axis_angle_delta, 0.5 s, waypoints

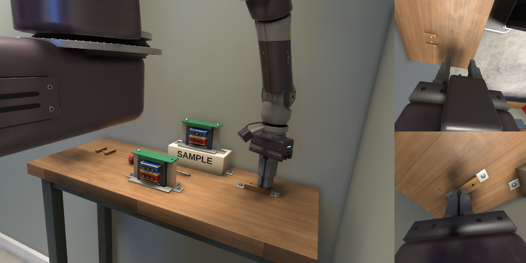R 506 -311 32, -1 0 -100, 43 90 -1, 8. L 381 212 148, -1 1 -100, -100 0 1, 43. Base. Camera -141 -394 323, 88 39 -27, 42 -90 7

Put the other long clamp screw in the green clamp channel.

right position: -0.4 0.6 3.0; rotation: 0.00 -0.01 1.00 5.3; gripper: 0.0
left position: 0.0 0.0 0.0
base: 0.0 0.0 0.0
